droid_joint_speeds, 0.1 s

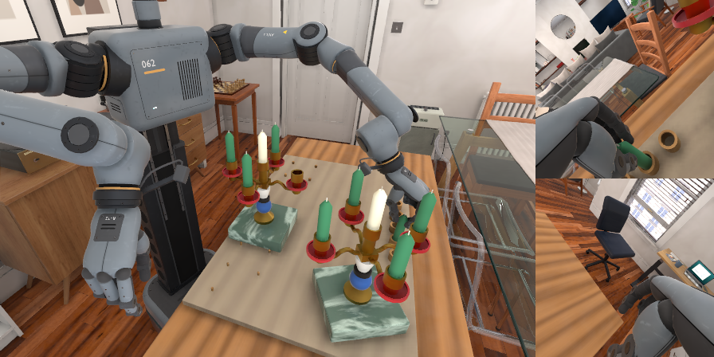R joints 63 94 -69 113 -121 75 -89, 520 -364 182, 0 1 -100, 66 -75 -1, 28, tips 16 16 123, 26 76 125, 6 43 75, -13 40 67. L joints 89 41 -113 52 -91 35 -127, 747 189 101, 1 0 -100, -98 -20 -1, 12, tips 17 -31 123, 25 -59 125, 6 -60 124, -13 -40 62. Torso joints 743. Base. Camera 869 -441 567, -57 63 -53, 75 67 -1

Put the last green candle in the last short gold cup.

[0.00, 0.01, 0.00, 0.01, 0.00, 0.00, 0.00, 0.72, 0.000, 0.000, 0.000, 0.000, 0.000, 0.000, 0.000, 0.000, 0.000, 0.000, 0.000, 0.000, 0.09, 0.08, 0.01, 0.11, 0.00, 0.06, 0.00, 0.99, 0.000, 0.000, 0.000, 0.000, 0.000, 0.000, 0.000, 0.000, 0.000, 0.000, 0.000, -0.012, 0.001, 0.000, 0.000, 0.00]
